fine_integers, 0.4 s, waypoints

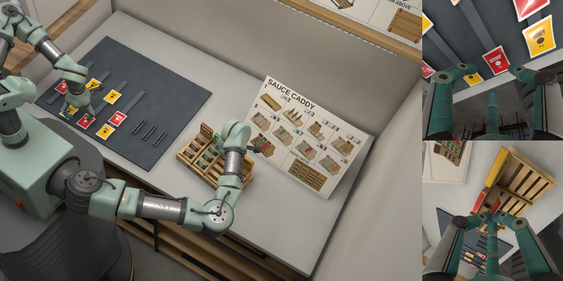R 531 -392 147, 24 17 -96, -97 11 -22, 0, tips 0 -11 146, 5 3 146, -6 3 146. L 368 169 73, -1 7 -100, 7 -100 -7, 62, tips 0 39 147, 33 -19 146, -34 -20 147. Base. Camera -289 -754 1575, 48 26 -84, 58 -81 9
53095,-39179,14744,-19186,20981,-517,0,0,-1067,14586,514,339,14587,-610,319,14568,36762,16914,7347,-30697,-1070,108,6165,0,3906,14666,3330,-1929,14631,-3370,-1952,14680,0,0,0

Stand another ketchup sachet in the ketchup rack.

53044,-39091,14272,-19200,21036,-537,0,0,62,13994,-907,-485,13660,713,-415,13662,36703,16970,7094,-30690,-1085,137,6182,0,3918,14665,3337,-1934,14625,-3330,-1953,14670,3,-4,-2
